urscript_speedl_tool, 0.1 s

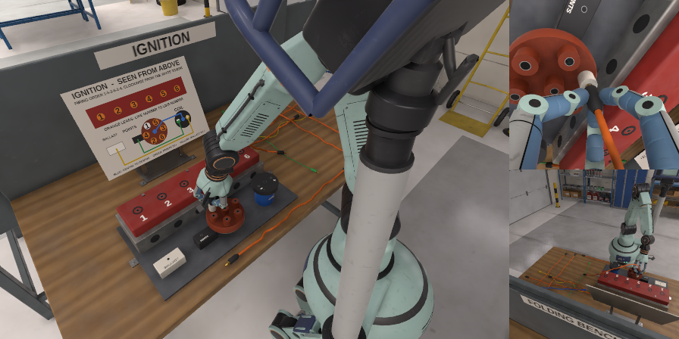R -125 649 550, -20 95 24, -65 -31 69, 11, tips 0 -15 145, 12 7 146, -9 7 145. Base. Camera 1621, 0 69 72, 100 -1 0

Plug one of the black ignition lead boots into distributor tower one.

speedl(in_tool([0.003, -0.010, 0.031, 0.00, 0.00, 0.00]), a=5)
rq_move(255)
set_thumb([0.000, 0.000, 0.000])
set_index([0.000, 0.000, 0.000])
set_middle([0.000, 0.000, 0.000])
set_base([0.000, 0.000, 0.00])
